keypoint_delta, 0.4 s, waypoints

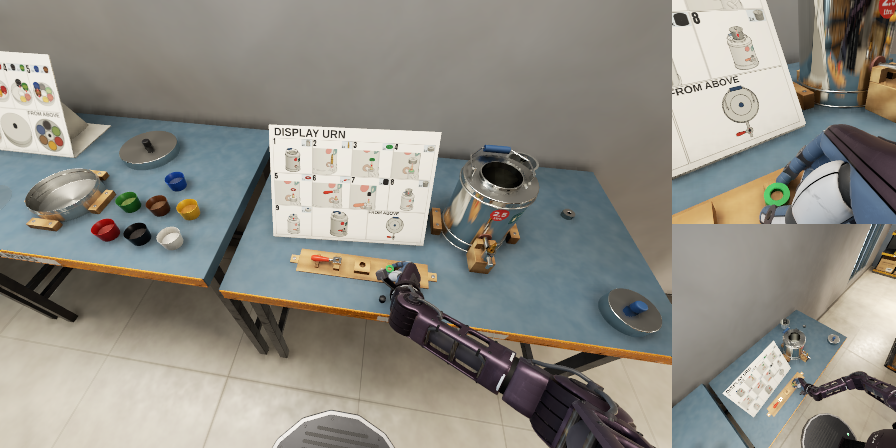R 137 655 375, -41 72 56, 81 0 59, 9, tips 13 26 105, 13 58 106, 5 37 63, -8 33 55, -18 33 50. Base. Camera 672, 0 78 63, 100 0 0

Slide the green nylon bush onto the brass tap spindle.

R502486500507500505492500494t500507498i501491498m500500497r500500498l501500498
